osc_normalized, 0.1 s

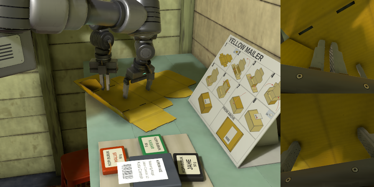R 585 3 17, 0 26 -97, -100 1 0, 110. L 491 99 30, 1 0 -100, 73 -68 0, 11. Base. Camera -113 -911 571, 55 71 -44, 78 -62 -1

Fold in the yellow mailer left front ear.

[0.000, 0.000, 0.000, 0.000, 0.000, 0.000, -0.99, 0.022, 0.098, -0.002, 0.001, -0.002, -0.111, 1.00, 0.000, 0.000, 0.000]
